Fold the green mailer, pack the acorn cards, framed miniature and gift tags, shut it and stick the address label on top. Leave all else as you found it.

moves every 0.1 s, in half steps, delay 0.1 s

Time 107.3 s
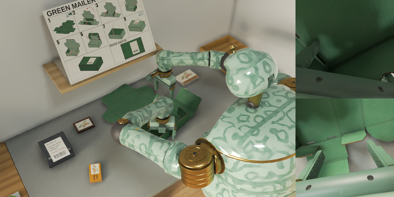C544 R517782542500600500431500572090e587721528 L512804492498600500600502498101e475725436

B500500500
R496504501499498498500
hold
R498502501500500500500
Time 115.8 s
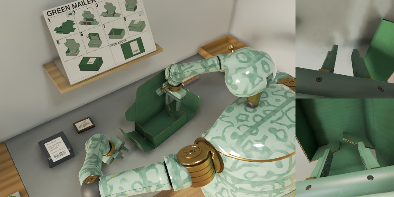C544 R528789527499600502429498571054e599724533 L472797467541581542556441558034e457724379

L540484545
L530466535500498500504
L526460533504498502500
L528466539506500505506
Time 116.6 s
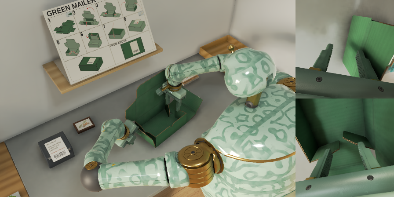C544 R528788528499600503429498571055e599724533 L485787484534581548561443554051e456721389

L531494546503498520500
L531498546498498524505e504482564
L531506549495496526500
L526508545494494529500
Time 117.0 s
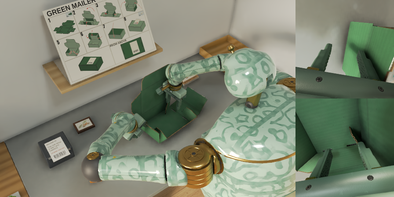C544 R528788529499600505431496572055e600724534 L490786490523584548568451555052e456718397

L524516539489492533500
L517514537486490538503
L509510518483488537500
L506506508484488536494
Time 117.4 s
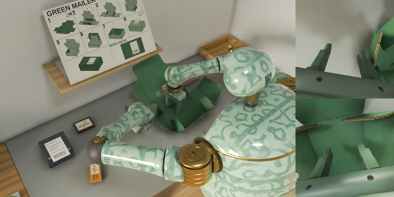C544 R528792527500600500429500571054e599726533 L493789496502591541573470562055e460717413

L501510504488488531500
L495516504493490528495
R500500500 L493516500495490526500
L493516498496490525493e522498541
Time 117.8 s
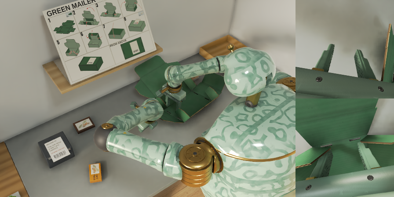C544 R528792527500600500429500570054e599726533 L493792497479592534572490569044e464716423

L490518497505492526500e520504530
L489522498510498527496
L490524497504510522500
L491522494495522516497
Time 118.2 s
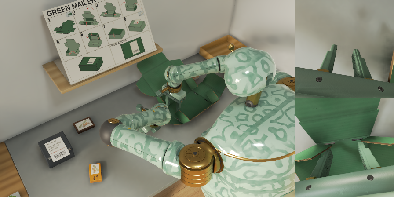C544 R528792526500600500429500570054e599726532 L490797496463585537574503567030e468718428

L492518493488530514500
L495514494487528512486
L495510494492518509500
L494508492
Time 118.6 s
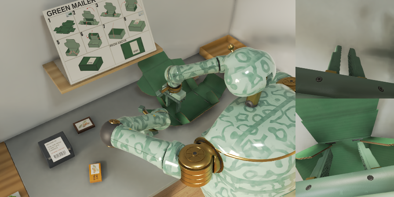C544 R528792526500600500429500570054e599726532 L489799495462585537583513554016e468718428

hold
hold
hold
L499500498500500500484
hold
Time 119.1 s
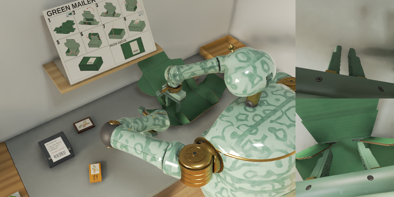C544 R528792527500600500429500570054e599726532 L488800495462585537583513554016e467718427

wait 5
L502498499
hold
L502498499
hold
hold
R522502513500508500507 L493468490500500500512
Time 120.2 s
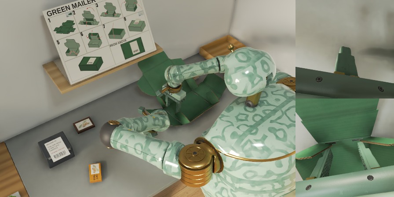C544 R528792526500600500429500570054e599726532 L488800494462585537583513554000e467718427

R545508531500514500523 L489434481499502498539e478450477
R561514547500514500500 L493410470496508498500e474430465
R567520555500508500519 L501406464490518497519
R563524558500504500500 L509424469482538493500
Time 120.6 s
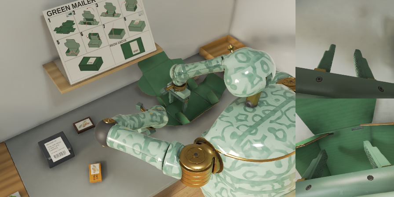C544 R537794534500600500435500576091e610726536 L487786490465586538586513550053e462706420

R556530556500502500504 L515450474475554489509
R547534547 L519470481471562487500
R536538536 L521480485468564486508
R521536519 L521484485471562487500
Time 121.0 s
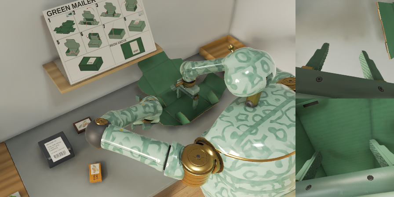C544 R549801544500600499436501576100e619730536 L490776485485594531599512511073e459699412

R508532507 L519488486471562487505
R500520500 L519492489471562487500
L521494487471564487505
L522494489471564487500
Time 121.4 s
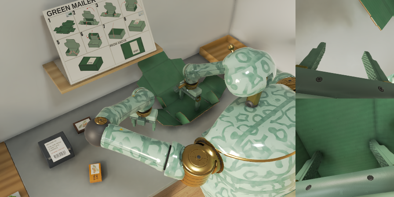C544 R550805546501600500436500576100e619732536 L494774482505599513594500465083e460698415

L520494490471564487504
L518496491471564487500
L518498491472558488500
L512498496482538493500
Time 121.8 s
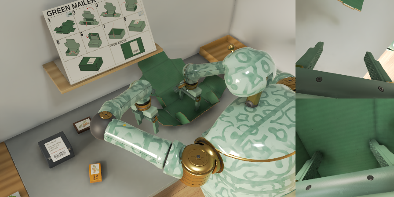C544 R550805546501600500436501576100e619732536 L499772480515598484564478426087e465700424

L504500499493514498500
hold
hold
R497508492
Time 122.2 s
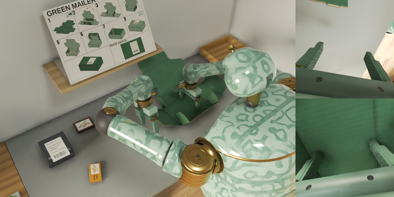C544 R550805546501600500436501576100e619732536 L499773480515597480559475423087e466700426

R489508485 L500498500
R479508471
R468508459498502501500
R458508449
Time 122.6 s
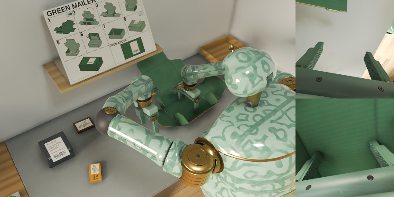C544 R546805541501600500436501577099e615732535 L500772480515597480559475423087e466700426

R453508443498502501500 L500500500
R449508433498504501500
R444508427498504501500
R441508427
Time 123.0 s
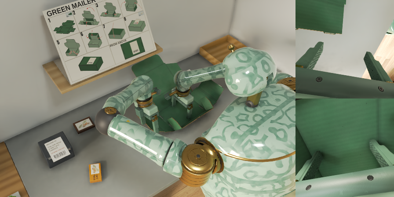C544 R536805530501600500438500578099e606733532 L500772480515597480559475423087e466700426

R442508428498504501500
R445508431
R500500503500500500500
hold
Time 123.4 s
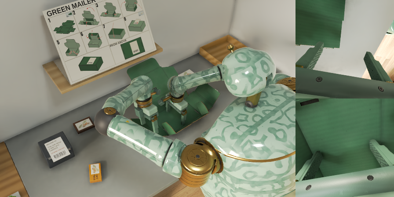C544 R532805525501600500438500579100e601734531 L499772480515597480559475423087e465700426

hold
hold
hold
R502492499 L519510516500502500500
R504488502 L539520533499502498500
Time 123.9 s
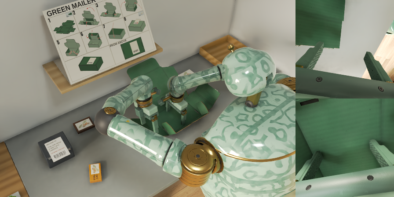C544 R532805525501600500438500578100e601733531 L500773480515597481559475423087e466701427

R514490519500502503500 L556526546499504498500
R524498532500504503500 L559528551499504498497
R521502525498504501500 L558528549500504497500
L555526544500504497500
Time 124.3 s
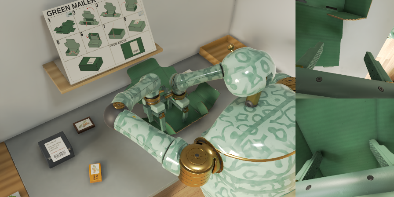C544 R535804529500600500440500580100e605733533 L511778490516596478556473422084e475706440

L546522539500504497500
L537516530
L523510518
hold
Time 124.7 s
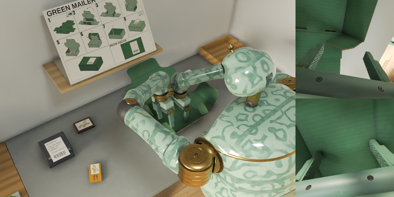C544 R535804529500600500440500580100e605733533 L520783498517596478554472420084e483710447

hold
L499498498
hold
hold
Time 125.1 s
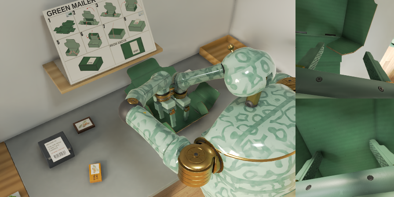C544 R535804529500600500440500580100e605733533 L520783498517596478554473420084e483710447

R502498499
R502496496
hold
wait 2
R498508501 L497516500
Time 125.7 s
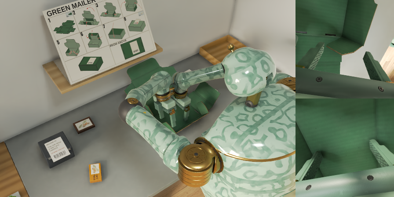C544 R535804529500600500440500580100e606733533 L520783498517596478554473420084e483710447

R498514501 L496532501
R498516501 L495530504
R499514498 L493514508500502500500
L491504514501502502500
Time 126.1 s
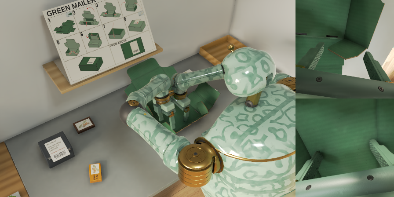C544 R535805529500600500440500580099e605734532 L519788499517596478554473420084e484714447

L487500519504500502500
L484496522508498507500
L478496524514496512500
L477498527519496516500
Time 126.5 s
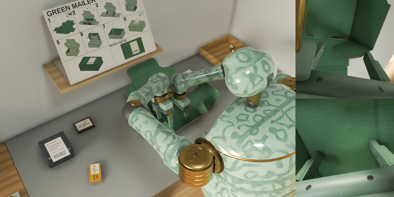C544 R535805529500600500440500580099e605734532 L517787502514597482555477420084e485713448

L476500528522496516497e491480494
R499514498 L476504525522494516500
L479506523519494516500
L483510520513498511500
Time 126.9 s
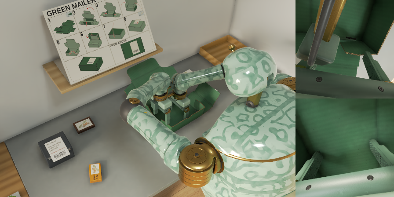C544 R535805529501600500440500580099e605733532 L512786508503600496560495420081e483710447

L486512515
L492512509
hold
hold
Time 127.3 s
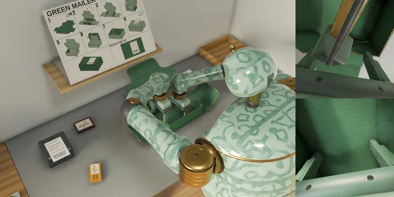C544 R535805529501600500440500580099e605734532 L510787510501600499560498420082e484710447

hold
hold
R499510498
R500484500
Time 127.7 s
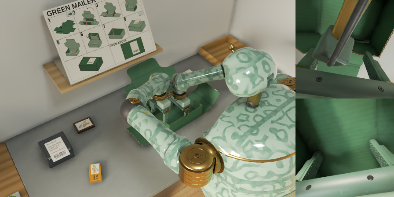C544 R535805529501600500440500580099e605734532 L510787510502600499560498420082e484710447

R500452500
R501416502
R504404499500504500500
R513422501500524500500
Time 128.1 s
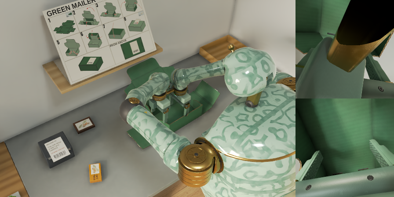C544 R535793529500600500440500580100e607725535 L510787510502600499560498420082e484710447

R520452497499546498500
R526474498499558498500
R528486494497562500497
R531492492497564500500
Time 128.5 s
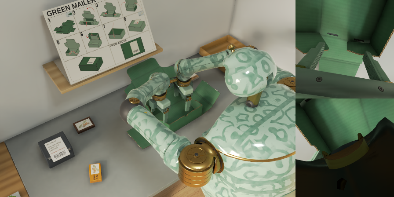C544 R540783529500600500470500595098e611719538 L510787510501600499560498420082e484710447

R538494487499562498492
R550508471497548500500
R559526455496534501497
R541558468497518500500
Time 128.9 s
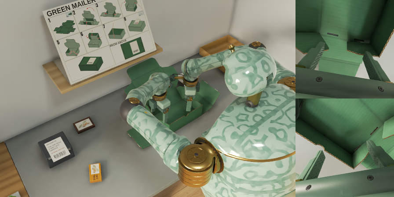C544 R549784524499600499509501600086e620718539 L510787510502600499560498420082e484710447

R510584490
R493588508
R489574513
R491556512
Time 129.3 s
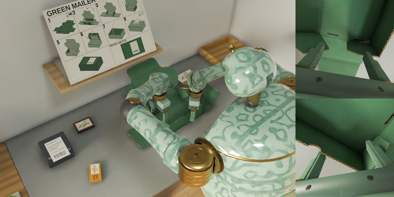C544 R551802523500600498514502599086e619727537 L510787510501600499560498420082e484710447

R493542508 L497504502
R497524502 L497482502
R498518501 L494460509505500504504
L476454532506498505500
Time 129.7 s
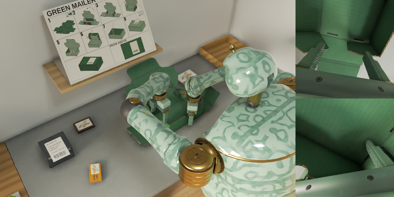C544 R551805523500600501515500599085e618729536 L510784510500600500560499420084e483708447

L458468551508500507503
L453492557508500507500
L458516551508500507500
L474534532
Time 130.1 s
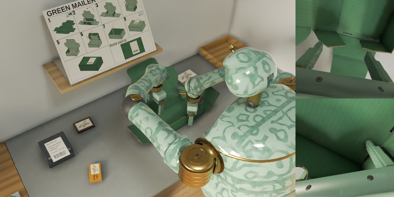C544 R551805523500600501515499599085e618729536 L502779520496600505560506420088e487709450

L489542513504500502500
L498528504
hold
hold
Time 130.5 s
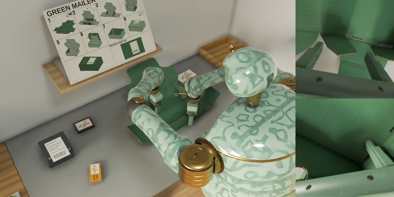C544 R551805523500600502515498599085e618729536 L500785522495600507560509420088e488713450

hold
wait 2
L496504505
hold
hold
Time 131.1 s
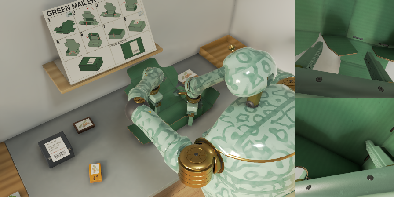C544 R551805523500600502515498599085e618729536 L500785523495600507560509420088e488713450

hold
L505512494497500500500
L513518488495500496497
L520508483494500495500
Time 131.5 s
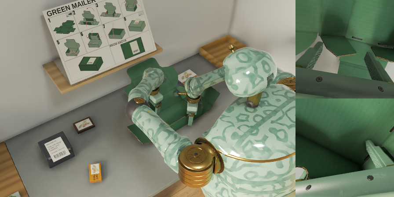C544 R551805523500600502515498599085e618729536 L501787521495600506560508420088e488714450

L523494478494500495500
L527492475492500493500e492484499
L528496474491500494500
L529502472494500495500
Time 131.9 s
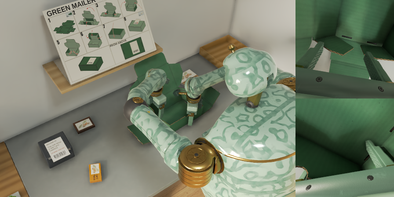C544 R551805523500600502515498599085e618730536 L506785516499600501560502420086e486711449

L526506471498500497491
L518508477
L514508485497500500482
L508508491
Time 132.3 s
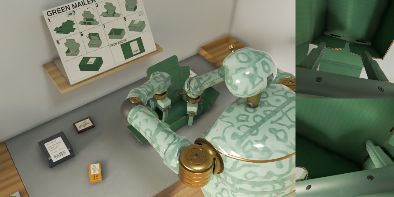C544 R551805523500600502515498599085e618730536 L510786511499600501561501420058e484710448

L508508497499502498494
L510512500
L511512505499500498500
L515514507499500498503
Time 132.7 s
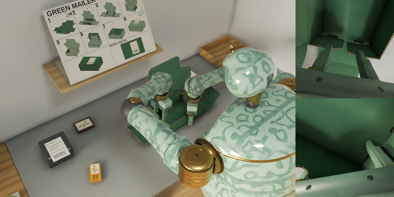C544 R551805524500600502515498599085e618730536 L512786511499600500560501420051e485710448

L519516509499500498509
L518518511
L517520513
L512518509
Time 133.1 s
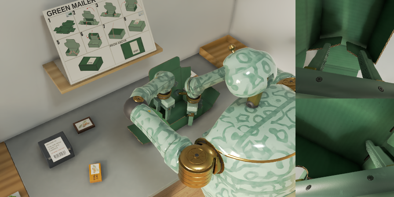C544 R551805524500600502515498599085e618730536 L515786513500600500560500420059e488711450

hold
hold
L501516502
hold
L495512496500502500500
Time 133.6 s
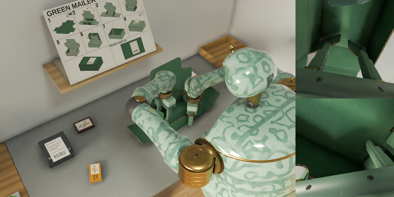C544 R551805524500600502515498599085e618730536 L516787513500600500560500420060e488711451

L488506491500508500500
L481502487500512500500
L479500485500514500500
L479498488500514500500
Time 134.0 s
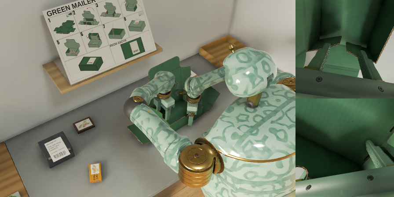C544 R551805524500600502515498599085e618730536 L514786511500600500555500417060e485711448

L482500493499514498500
L490504497
L497510500
L504514505500498500500
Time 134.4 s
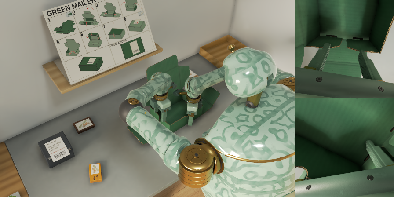C544 R551805523500600502515498599085e618730536 L511786509500600500549500413060e483711447

L506516508500494500500
L511518512497490500500
L515518514496488498500
L516520515499488498500
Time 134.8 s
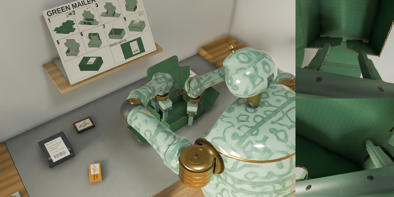C544 R551805523500600502515498599085e618730536 L513786511499600501553501415059e485711448

L515520517499488498500
L508520511
L502518506497496500500
hold
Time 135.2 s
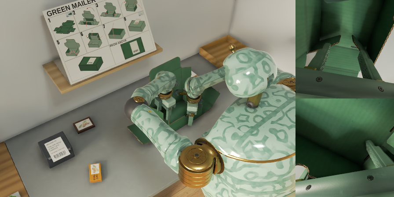C544 R551805524500600502515498599085e618730536 L516787513499600501558501419060e488711450

hold
R507488492
R512458486493498500495
R512420489
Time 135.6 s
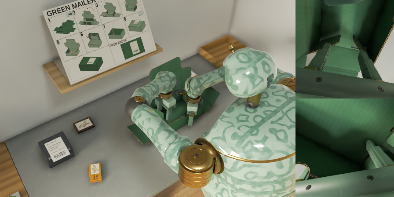C544 R552803522500600500514500599085e620727537 L516787513499600501559501419060e488711450

R508400497496502501489
R510404510497516500500
R514420522497534500494
R514444532497550500500
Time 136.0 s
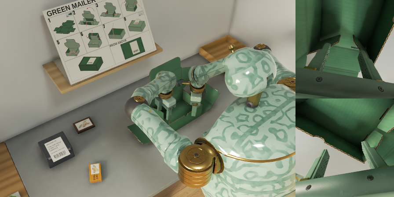C544 R554784523499600499522502598063e624716540 L516787513499600501559501419060e488711450

R513466538497560500493
R512480543497566500500
R515486548497564502483
R527488564495556504500
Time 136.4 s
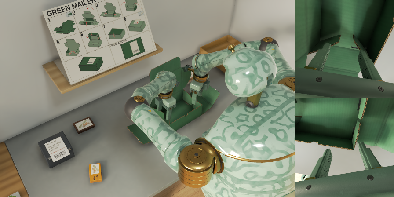C544 R557777532497600498566504575039e630711540 L516787513499600501559501419060e488711450

R541488579492542506476
R555492589485524516500
R567496588478508528495
R573504583475500533500
